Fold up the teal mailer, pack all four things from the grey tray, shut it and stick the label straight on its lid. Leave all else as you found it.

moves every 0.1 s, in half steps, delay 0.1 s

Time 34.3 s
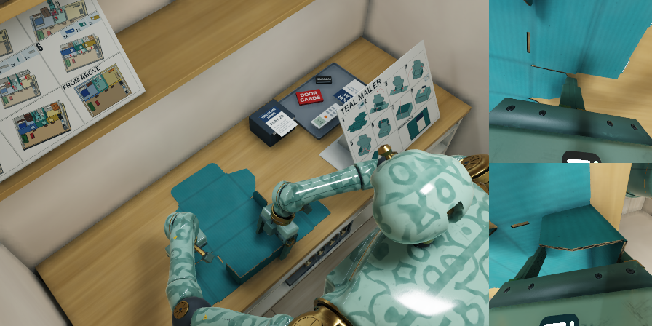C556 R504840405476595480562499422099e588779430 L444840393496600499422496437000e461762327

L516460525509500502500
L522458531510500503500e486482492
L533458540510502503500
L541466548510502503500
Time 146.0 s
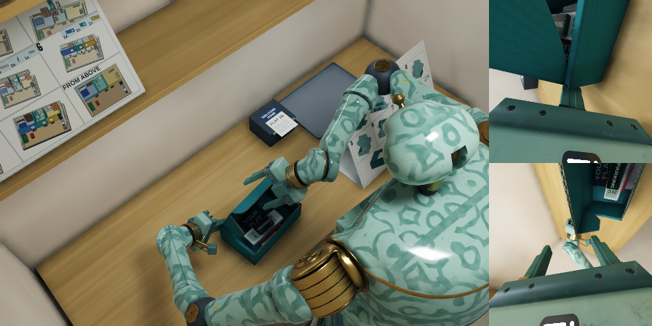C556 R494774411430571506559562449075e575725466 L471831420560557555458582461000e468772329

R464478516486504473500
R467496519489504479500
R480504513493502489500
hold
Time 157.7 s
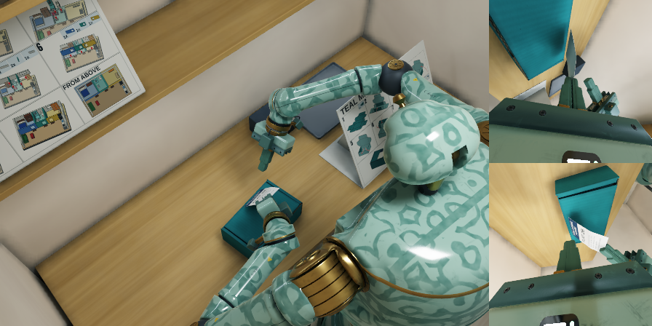C556 R499795444468586461577500437000e588735472 L504799421488553584451423541000e469770315

L523556481
L526550481
L523550481
L517548484
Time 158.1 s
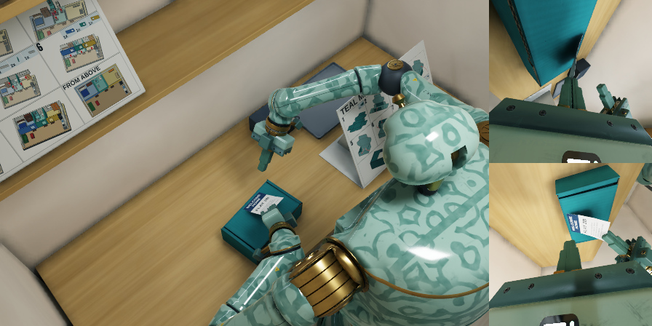C556 R499795444468586461577500437000e587735472 L509811417487553584450423540000e474775312

L508530491
L504510498
hold
hold
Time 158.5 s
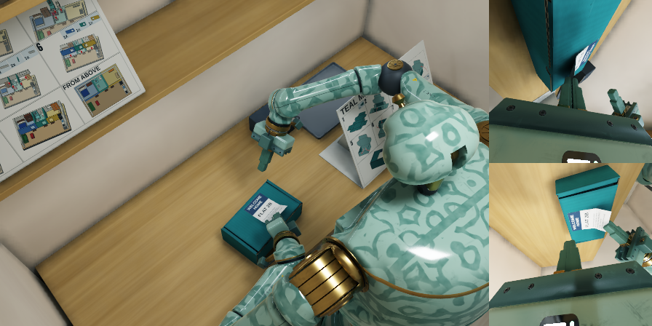C556 R499795443468586461577500437000e587735472 L510815416487552584451423540000e476776311

hold
hold
hold
hold
hold
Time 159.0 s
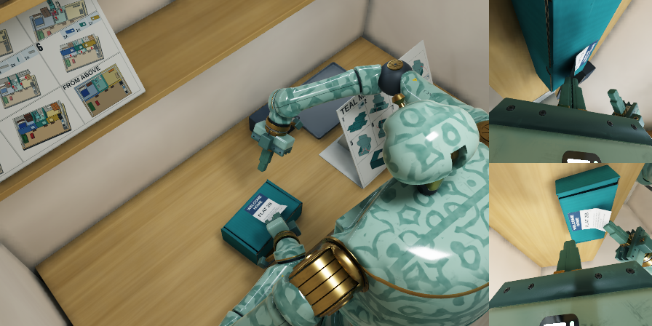C556 R499795443468586461577500437000e587735472 L510815416487553584450423540000e476776311

R494536475e486514489
R486572451
R483586440
R483582445
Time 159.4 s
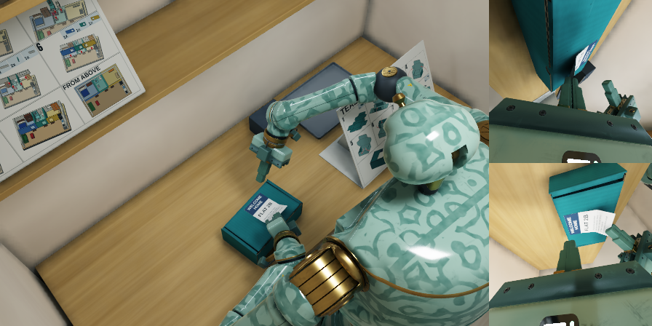C556 R496807436469586461577499437000e583741468 L510815416487553584450423540000e476776311

R482572456 L500498500
R482562468
R490546482
R497530493
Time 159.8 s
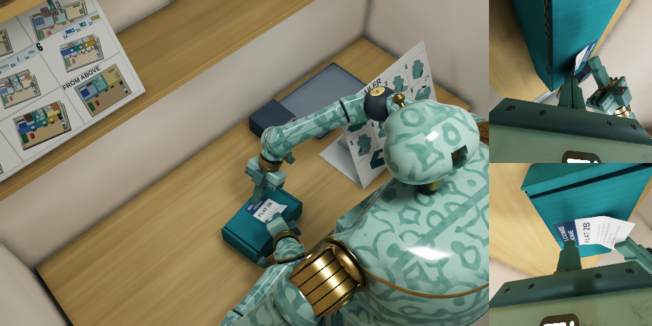C556 R493820428469586461577499437000e578750461 L510814416487553584450423541000e476776311

R502516501
R502512501
hold
hold
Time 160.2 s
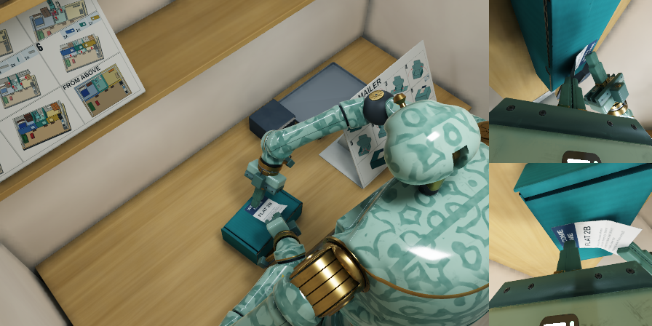C556 R493821428468586461577500437000e578751461 L510814416487552584451423540000e476776311

L501500498499500497516
hold
L500500500500500500500
hold
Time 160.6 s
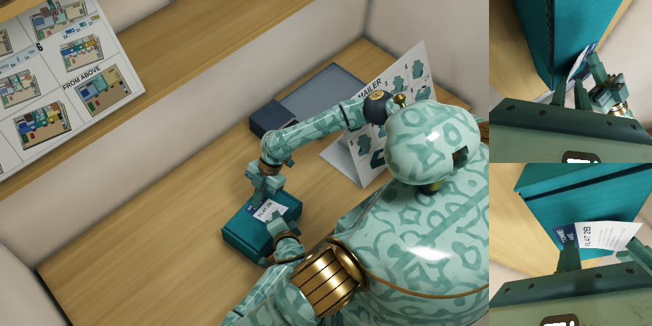C556 R493821428468586461577500437000e578751461 L510814416487553584450423540016e476776311

R500510500 L501492491
R500506500 L502482473e490484482
R501498498 L493474458500504500505
R502484497 L475472454500514500500
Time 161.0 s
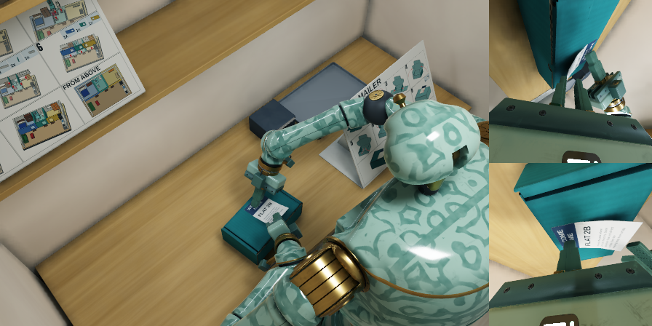C556 R493820428468586461577500437000e578750461 L509811410489553584451423542021e474772307

R517476484e507476519 L456474457500522500510
R542482467 L446478462500528500500
R548504464500498500500 L441482466501532498506
R530524478 L438482467501532498500
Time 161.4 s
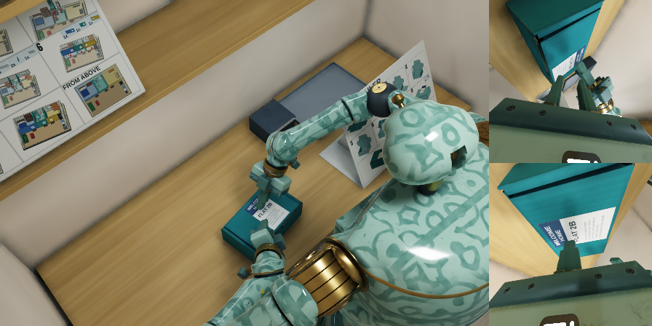C556 R500819422468587461578500437000e582747465 L498806402507553585461423551034e463751297

R510528492 L438484467500530500506
L442484469500530500500
R504506498 L453486473501526498500
R505492496 L472490485
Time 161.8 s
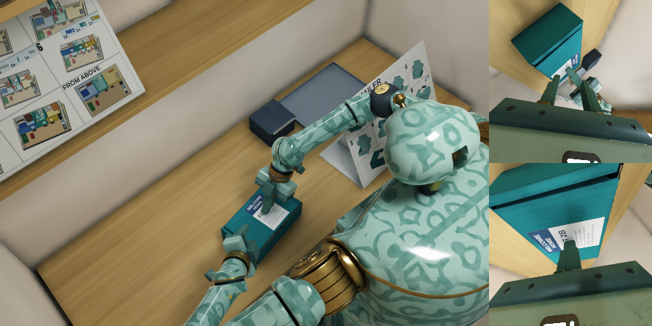C556 R500820422468586461578500437000e583748465 L487804396522553582471423557040e461735292

R515482488
R535480470
R548496461
R535518474
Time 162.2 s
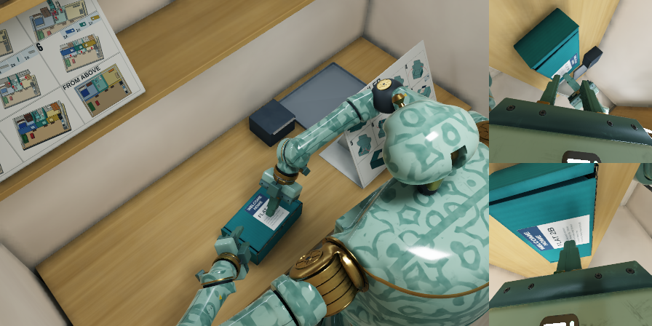C556 R506818417468587461578500437000e585746468 L486803395524553582471423558040e461733292

R514530490
R503522499
R503506499e497496501
R506472506
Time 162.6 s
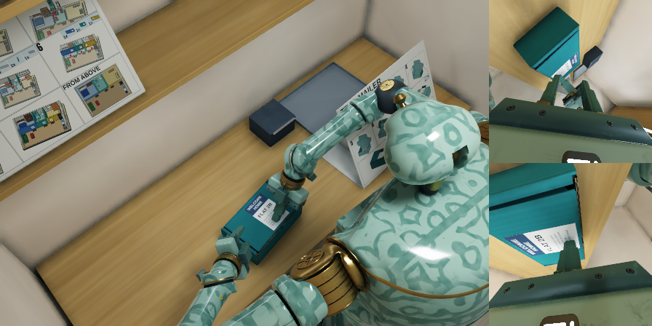C556 R508820416468586461578501437000e586747468 L486803395524553582471423558040e461734292

R510438518502500497515
R516420538504500498500
R523428554505500496521
R526440565506500494500
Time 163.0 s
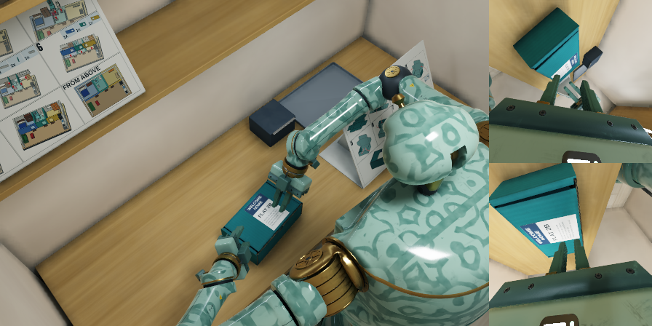C556 R511806423469588463577500437033e590737473 L486803395524553582471423558040e461734292

R526446572507500493517
R528446573507500493500
R526452565506498494500
R515472537505498496500
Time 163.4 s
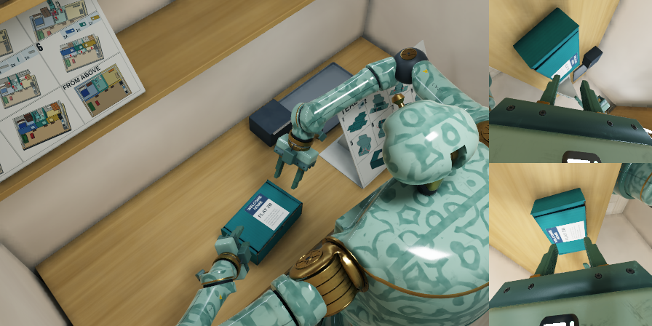C556 R517795439474591468578500437050e598728478 L486803396524553582471423558040e461734292

R504492512
R500500500
hold
hold
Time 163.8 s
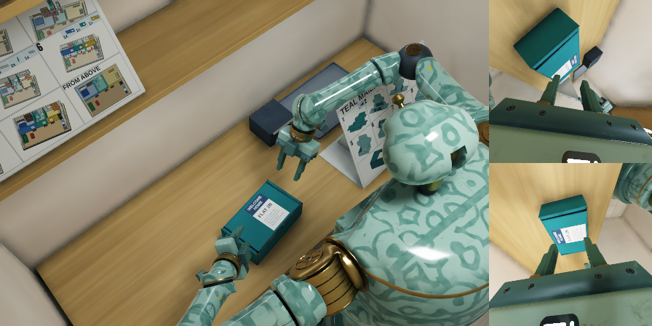C556 R517794439475591469578500437050e598727478 L486803396524553582471423558040e461734292

hold
hold
hold
hold
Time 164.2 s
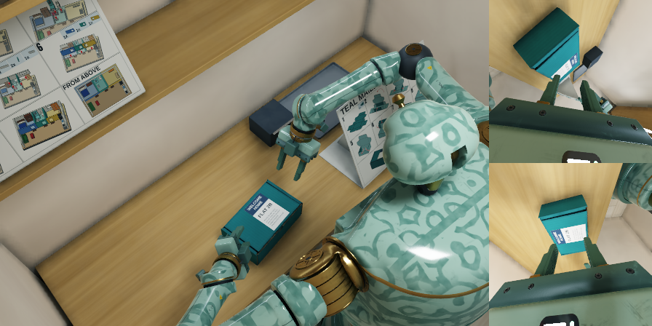C556 R517794439474591469578500437050e598727478 L486803396524553582471423558040e461734292

hold
hold
hold
hold
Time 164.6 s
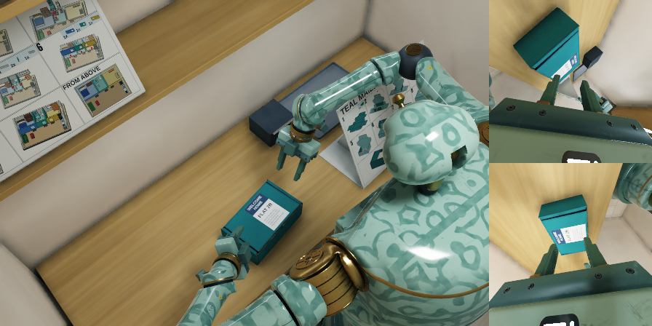C556 R517794439474591469578500437050e598727478 L486803396524553582471423558040e461734292

done
